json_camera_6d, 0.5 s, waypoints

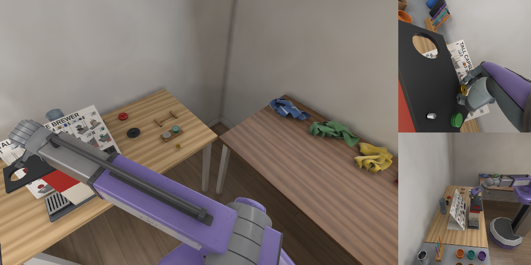R -571 55 735, 6 37 93, -92 -34 20, 20, tips 15 32 122, 24 66 123, 6 66 123, -8 29 69, -16 30 59. Base. Camera 894, 0 -66 -75
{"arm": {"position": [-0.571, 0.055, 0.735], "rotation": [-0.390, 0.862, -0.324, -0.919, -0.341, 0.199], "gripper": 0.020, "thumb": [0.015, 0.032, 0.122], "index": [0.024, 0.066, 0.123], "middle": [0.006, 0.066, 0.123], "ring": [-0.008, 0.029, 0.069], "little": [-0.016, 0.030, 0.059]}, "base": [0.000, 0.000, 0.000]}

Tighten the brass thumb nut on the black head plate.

{"arm": {"position": [-0.575, 0.053, 0.736], "rotation": [-0.936, 0.300, 0.181, -0.141, -0.796, 0.589], "gripper": 0.005, "thumb": [0.016, 0.042, 0.118], "index": [0.023, 0.060, 0.122], "middle": [0.006, 0.058, 0.120], "ring": [-0.008, 0.028, 0.065], "little": [-0.016, 0.031, 0.058]}, "base": [0.000, 0.000, 0.000]}
